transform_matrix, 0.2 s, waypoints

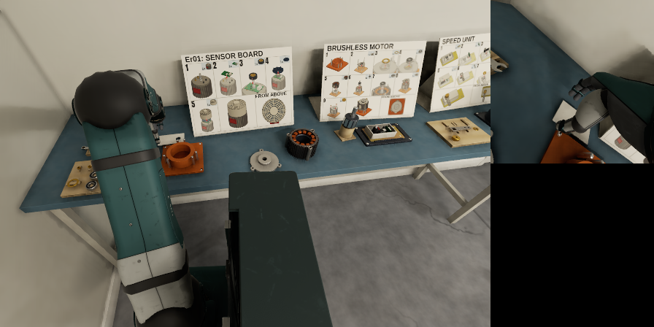R 242 -606 47, 9 0 -100, 15 -99 1, 60, tips 15 11 125, 23 85 125, 6 85 125. Base. Head -92 48. Camera -63 93 641, -2 -67 -74, -100 4 0
matrix: 0.985 0.150 0.085 0.242 0.150 -0.989 0.005 -0.606 0.085 0.008 -0.996 0.047; gripper: 0.060; thumb: 0.015 0.011 0.125; index: 0.023 0.085 0.125; middle: 0.006 0.085 0.125
base: 0.000 0.000 0.000
head: -1.607 0.836

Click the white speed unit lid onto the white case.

matrix: 0.986 0.141 0.090 0.243 0.141 -0.990 0.006 -0.610 0.090 0.007 -0.996 0.013; gripper: 0.064; thumb: 0.015 0.007 0.125; middle: 0.007 0.086 0.125
base: 0.000 0.000 -0.001
head: -1.605 0.837
